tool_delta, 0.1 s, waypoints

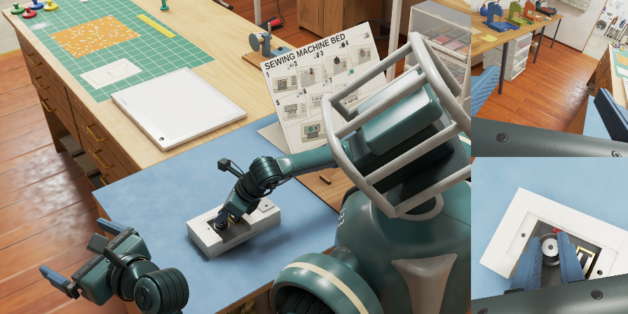R -113 1015 1097, -56 80 20, 34 0 94, 19. L -311 678 675, -76 17 63, 63 -7 78, 110. Base. Camera 1082, -5 60 80, 100 8 0

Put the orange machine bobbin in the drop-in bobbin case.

R500500500500500501481 L500500500 B500500500
